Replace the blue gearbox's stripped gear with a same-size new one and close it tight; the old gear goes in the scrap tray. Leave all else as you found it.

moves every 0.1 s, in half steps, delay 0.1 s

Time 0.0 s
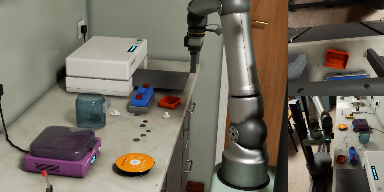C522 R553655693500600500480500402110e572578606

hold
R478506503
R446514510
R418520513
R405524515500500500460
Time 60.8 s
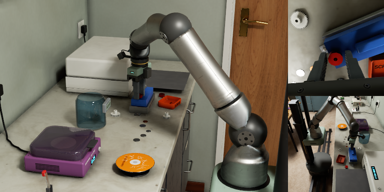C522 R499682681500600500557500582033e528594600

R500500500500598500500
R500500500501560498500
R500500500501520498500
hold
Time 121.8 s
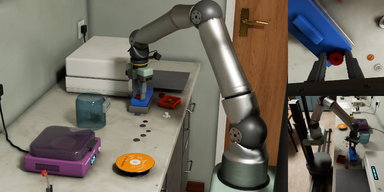C522 R499682681500600500574500433033e553587618

R500500500500394500500
R500500500500394500500
R500500500500396500500
R500500500500394500500
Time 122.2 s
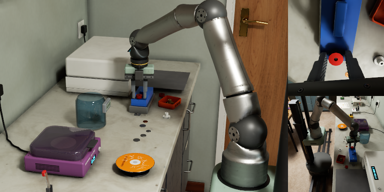C522 R499682681500600500600500509033e557588621

R500500500500402500500
R501500498500440500500
R500500500500480500500
hold
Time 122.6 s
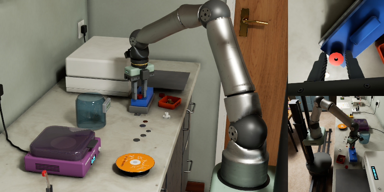C522 R499682681500600500579500562033e560588624

R500500500500500500468
hold
hold
hold
R500500500500508500500
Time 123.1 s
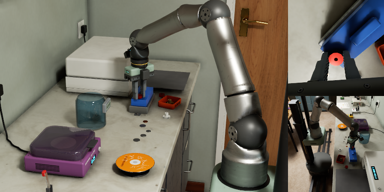C522 R499682681500600501578500562025e560588624

R500500500500546500500
R500500500500586500500
R500500500500604500500
R500500500500606500500
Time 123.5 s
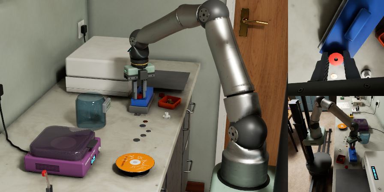C522 R499682681500600501595500531025e558588622

R500500500500606500500
R500500500500606500500
R500500500500606500500
R500500500500606500500
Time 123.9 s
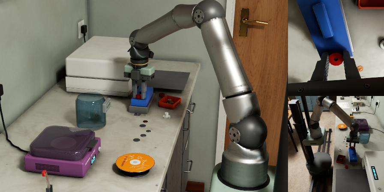C522 R499682681500600500588500452025e554588619

R500500500500606500500
R500500500500606500500
R500500500500606500500
R500500500500606500500
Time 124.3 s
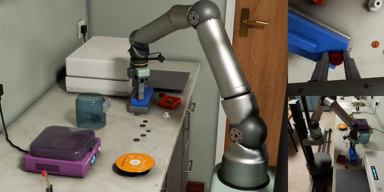C522 R499682681500600500524500403025e551588616

R500500500500606500500
R500500500500604500500
R500500500500606500500
R500500500500606500500
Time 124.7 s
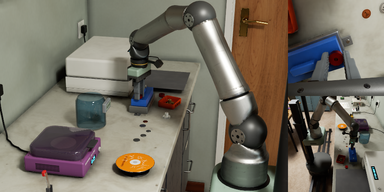C522 R499682681500600500446500416025e547588613

R500500500502606501500
R500500500500606500500
R500500500500606500500
R500500500500606500500
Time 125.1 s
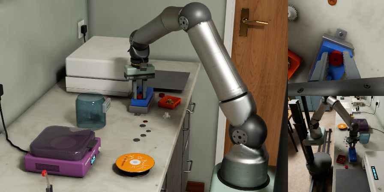C522 R499682681500600500402500482025e543588610

R500500500500606500500
R500500500500606500500
R500500500500606500500
R502500501500606500500
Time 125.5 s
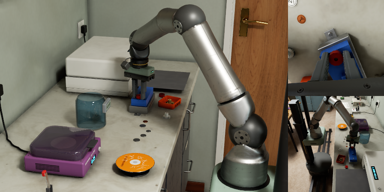C522 R499682681500600500420500560025e538590607

R502500501500606500500
R502500501500606500500
R502500501500606500500e466516480
R502500501501606498500
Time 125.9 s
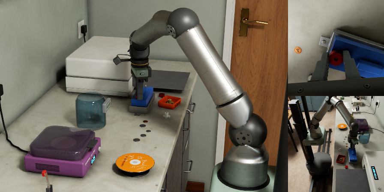C522 R499683681499600500489500599025e533592603

R500502500501606498500
R500502500500608500500
R500502500500608500500
R499502502500600500500
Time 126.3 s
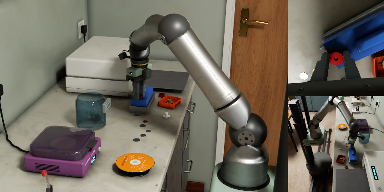C522 R499683681500600500565500576025e526596599

R499502502500564500500
hold
hold
hold
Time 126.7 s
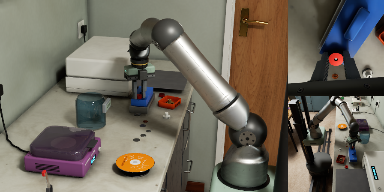C522 R499683681500600500593500538025e522598597

R500500500501502498511
hold
R500502500500500500500
hold
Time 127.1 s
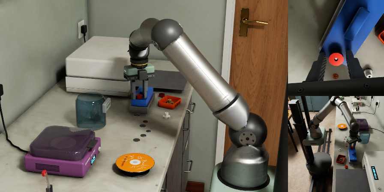C522 R499683681500600500593500537036e522599597

hold
hold
R500478500500480500500
R501458503500456500500
R510456516500428500500
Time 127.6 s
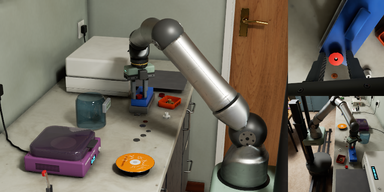C522 R499681681500600500590500543036e523598597

R518464533500404500500
R530468550500394500500
R536472563500392500500
R539480568500392500500
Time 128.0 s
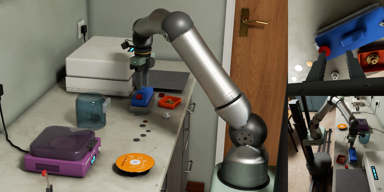C522 R503672688500600500543500590036e530594604

R540488570500392500500
R540496570500392500500
R540504570500392500500
R539514568500390500500
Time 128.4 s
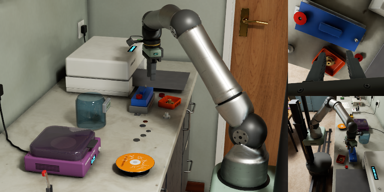C522 R512669703500600500462500593036e537595618

R536526564500392500500
R532544555500392500500
R527558545500392500500
R516564528500392500500
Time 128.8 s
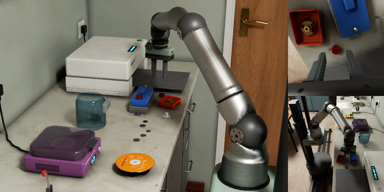C522 R520675717500600500406500534036e543601631

R508562515500398500500
R503538505500438500500
R502512501500480500500
hold
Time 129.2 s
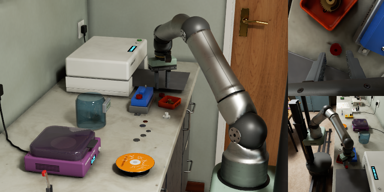C522 R523687722500600500406500467036e547605638

hold
R499522502
R497544501
R499546502500500500500
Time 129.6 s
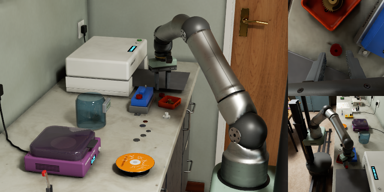C522 R523689722500600500406500465036e547606638

R500532500
R500518500
hold
hold
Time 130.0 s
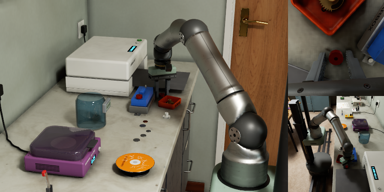C522 R522697722500600500406500465036e546608640

hold
R500500500500500500465
hold
hold
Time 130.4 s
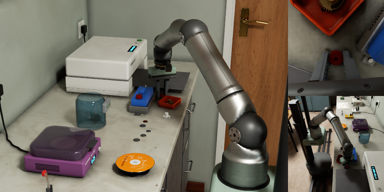C522 R522697722500600500406500465025e546608640

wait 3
R500480500500464500500
R500462500500426500500
R498454499500408500500
R496456499500400500500
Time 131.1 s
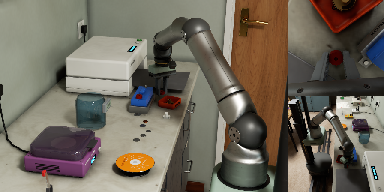C522 R522693722500600500420500441025e548606640

R495456496500398500500
R493454496500396500500
R487456494500396500500
R484458491500396500500
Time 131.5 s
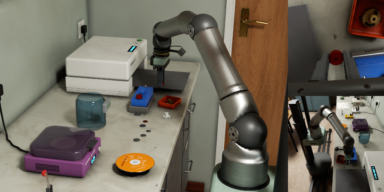C522 R521683721500600500486500401025e554603639

R479462487500396500500
R473468485500396500500
R468476483500396500500
R465484480500396500500
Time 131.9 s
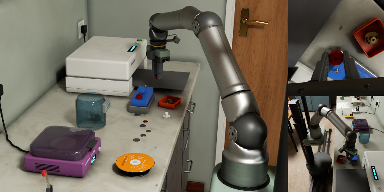C522 R516674719500600500561500421025e557601639

R463496477500396500500
R463508477500396500500
R470522482500396500500
R477530488500402500500
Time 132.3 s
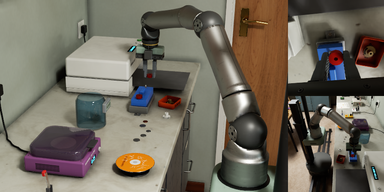C522 R508673714500600500599500490025e558601639

R487528494499430502500
R496522499499460502500
R500516500500482500500
R500514500
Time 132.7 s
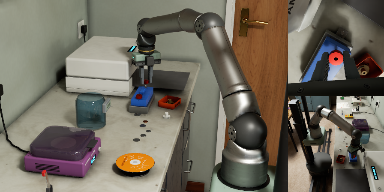C522 R505679712499600500590500544025e559602641

R500510500
hold
hold
hold
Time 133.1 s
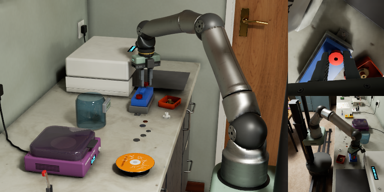C522 R505681712500600500589500545025e559603642

R500502500
R500506500
R500506500
R500504500500508500500
R500502500500544500500
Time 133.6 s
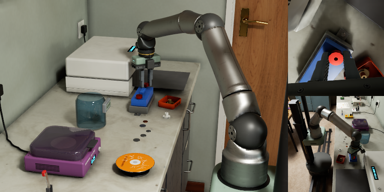C522 R505682712500600500589500545025e559603642

R500502500500584500500
R500502500500602500500
R500502500500604500500
R500502500500604500500
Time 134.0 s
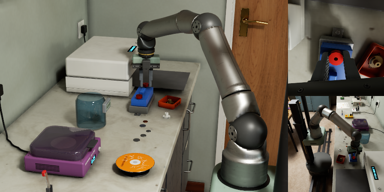C522 R505682712500600500600500493025e556602640

R500502500500606500500
R500502500500606500500
R500502500500606500500
R500502500500606500500
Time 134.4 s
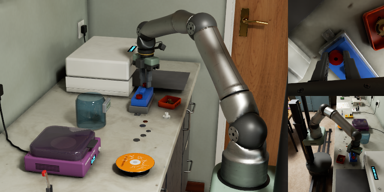C522 R505682712500600500564500423025e552602637

R500502500500604500500
R500502500500604500500
R500502500500606500500
R500502500500606500500
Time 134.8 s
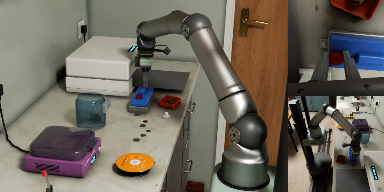C522 R505682712500600500488500401025e547602635

R501502498500604500500
R501502498500604500500
R501502498500604500500
R501502498500604500500
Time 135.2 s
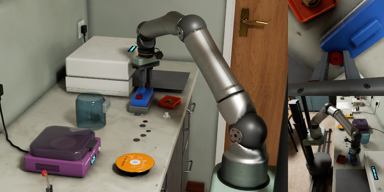C522 R505682712500600500419500441025e543603632

R501502498500606500500
R501502498500606500500e471508486
R501502498500604500500
R501502498500604500500
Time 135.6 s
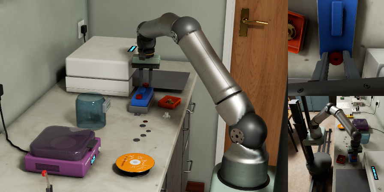C522 R505682712500600500402500518025e537604630

R501502498500604500500
R500502500500604500500
R500502500500606500500
R500502500500606500500
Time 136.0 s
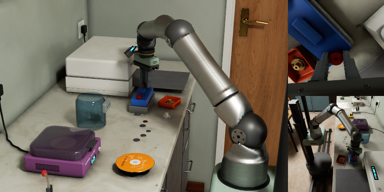C522 R505682712500600500445500583025e532606627

R500502500500604500500
R500502500500604500500
R500502500500606500500
R500502500500604500500
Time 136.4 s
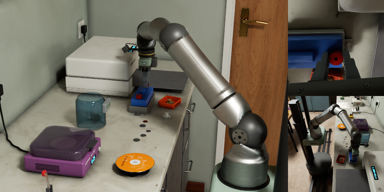C522 R505682712500600500523500597025e528609626

R500502500500604500500
R500502500500606500500
R500502500500598500500
R499502502500560500500
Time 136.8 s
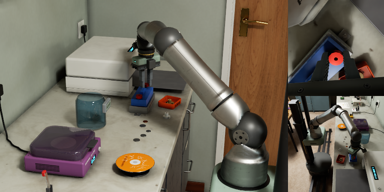C522 R505682712500600500586500550025e523612624

hold
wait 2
R500500500500500500510
R500500500500500500508
hold
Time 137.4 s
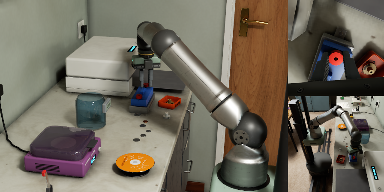C522 R505682712500600500597500525025e522613624

hold
hold
hold
R500500500500474500500
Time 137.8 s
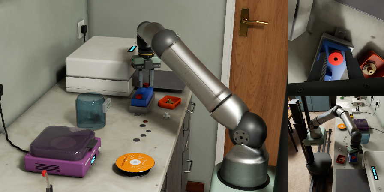C522 R505682712500600500597500526033e522613624

R500500500500432500500
R500500500500404500500
R499500502500394500500
R500500500500394500500e515488505
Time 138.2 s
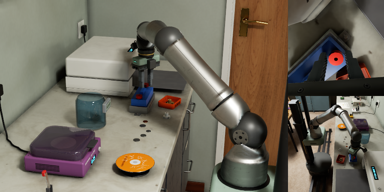C522 R505682712500600500569500572033e525611625

R500500500500394500500
R500500500500394500500
R502500501500394500500
R500500500500394500500
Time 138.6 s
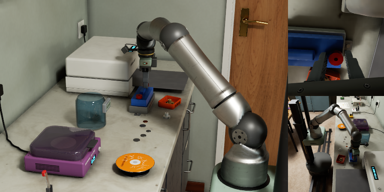C522 R505682712500600500494500600033e529608626

R500498500500394500500
R500500500500394500500
R500500500500394500500
R500500500500394500500
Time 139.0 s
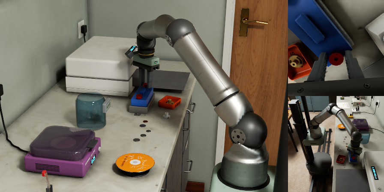C522 R505682712500600501423500564033e534605628

R500500500498394499500
R500500500498394499500
R500500500500396500500
R500500500500396500500
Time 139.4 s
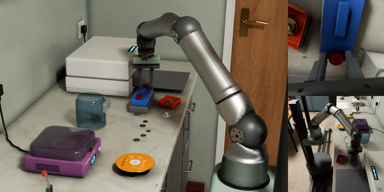C522 R505682712500600500401500487033e539603630

R498500499500394500500
R500500500500394500500
R500500500500394500500
R500500500500394500500
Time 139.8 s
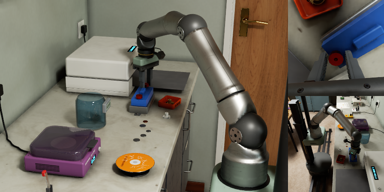C522 R505682712500600500442500419033e544602633

R500498500500394500500
R500500500500394500500
R500500500500394500500
R500500500500396500500
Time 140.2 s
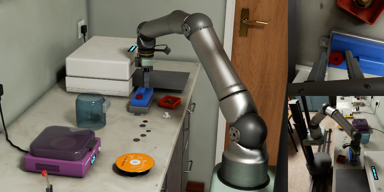C522 R505682712500600501520501402033e548602635

R500500500500394500500
R500500500500394500500
R500500500500394500500
R500500500500394500500
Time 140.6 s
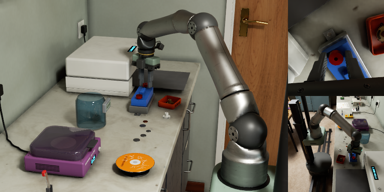C522 R505682712500600500585501448033e553602638

R500500500500394500500
R500500500500394500500
R500500500500394500500
R500500500500420500500
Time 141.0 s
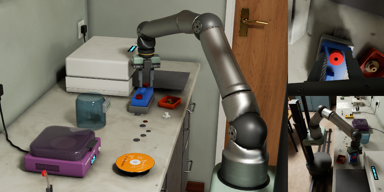C522 R505682712500600500596500527033e557603641

R500500500500464500500
hold
R500500500500500500500
R500500500500500500468
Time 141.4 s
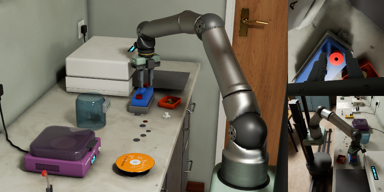C522 R505682712500600500586500552033e559603642

hold
hold
hold
R500502500500524500500
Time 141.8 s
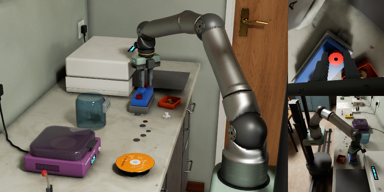C522 R505682712500600500586500552025e559603642

R500502500500568500500
R500502500500598500500
R500502500500606500500
R500502500500606500500
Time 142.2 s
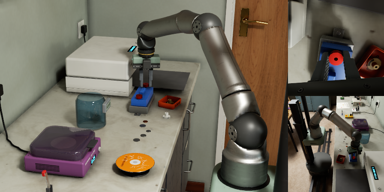C522 R505682712500600500600500499025e557603641

R500502500500606500500
R500502500500606500500
R500502500500606500500
R500502500500606500500
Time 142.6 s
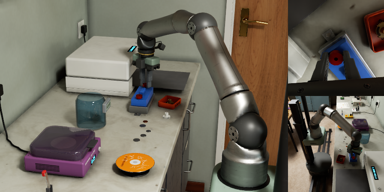C522 R505682712500600500567500426025e552602638

R500502500500606500500
R500502500500604500500
R500502500500606500500
R500502500500606500500
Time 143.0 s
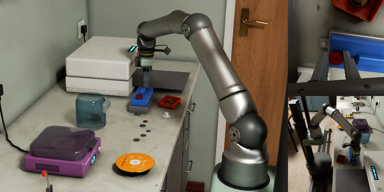C522 R505682712500600500492500400025e548602635

R500502500500606500500
R500502500500606500500
R500502500500606500500
R500502500500606500500e473508487
